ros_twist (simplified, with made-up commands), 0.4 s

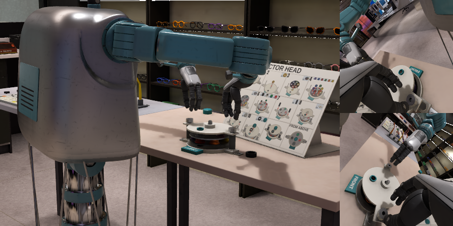R 458 -156 990, 0 0 -100, 20 98 0, 32, tips 15 23 125, 24 70 126, 6 70 125. L 420 30 990, 1 0 -100, 12 99 0, 32, tips 15 -23 124, 24 -70 126, 6 -70 125. Base. Camera -569 -1442 1340, 51 83 -21, 85 -52 0

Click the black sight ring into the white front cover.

right_twist: {linear: {x: 0.000, y: 0.000, z: 0.000}, angular: {x: 0.00, y: 0.00, z: 0.00}}
right_gripper: {position: 0.032}
right_thumb: {thumb_x: 0.000, thumb_y: 0.000, thumb_z: 0.000}
right_index: {index_x: 0.000, index_y: 0.000, index_z: 0.000}
right_middle: {middle_x: 0.000, middle_y: 0.000, middle_z: 0.000}
left_twist: {linear: {x: 0.000, y: 0.000, z: 0.000}, angular: {x: 0.00, y: 0.00, z: 0.00}}
left_gripper: {position: 0.032}
left_thumb: {thumb_x: 0.000, thumb_y: 0.000, thumb_z: 0.000}
left_index: {index_x: 0.000, index_y: 0.000, index_z: 0.000}
left_middle: {middle_x: 0.000, middle_y: 0.000, middle_z: 0.000}
cmd_vel: {linear: {x: -0.001, y: 0.003}, angular: {z: -0.032}}
